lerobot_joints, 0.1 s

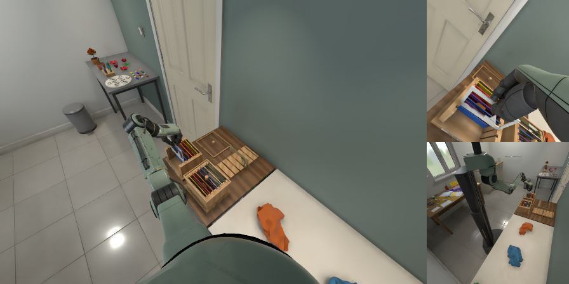R joints -48 43 66 -43 -101 66, 633 401 213, 4 -12 -99, 85 -51 9, 0, tips 19 47 148, 31 65 149, 8 64 150, -14 51 68. Torso joints 709. Base. Head 17 47. Camera 106 23 889, 65 19 -74, 29 -96 0
{"j1.pos": -47.9, "j2.pos": 43.1, "j3.pos": 66.4, "j4.pos": -43.3, "j5.pos": -100.6, "j6.pos": 65.9, "grip.pos": 0, "thumb_x.pos": 19.5, "thumb_y.pos": 46.8, "thumb_z.pos": 148.0, "index_x.pos": 30.5, "index_y.pos": 64.7, "index_z.pos": 149.4, "middle_x.pos": 8.0, "middle_y.pos": 63.7, "middle_z.pos": 149.7, "ring_x.pos": -13.5, "ring_y.pos": 51.3, "ring_z.pos": 67.8, "t1.pos": 709.3, "forward.pos": 0.0, "left.pos": 0.0, "turn_left.pos": 0.0, "pan.pos": 16.7, "tilt.pos": 47.4}

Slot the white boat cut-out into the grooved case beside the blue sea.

{"j1.pos": -47.8, "j2.pos": 41.9, "j3.pos": 67.9, "j4.pos": -43.2, "j5.pos": -99.9, "j6.pos": 66.4, "grip.pos": 0, "thumb_x.pos": 20.4, "thumb_y.pos": 57.4, "thumb_z.pos": 144.5, "index_x.pos": 29.5, "index_y.pos": 59.7, "index_z.pos": 147.6, "middle_x.pos": 7.4, "middle_y.pos": 57.9, "middle_z.pos": 146.9, "ring_x.pos": -13.5, "ring_y.pos": 50.5, "ring_z.pos": 68.3, "t1.pos": 709.3, "forward.pos": 0.0, "left.pos": 0.0, "turn_left.pos": 0.0, "pan.pos": 16.7, "tilt.pos": 47.4}
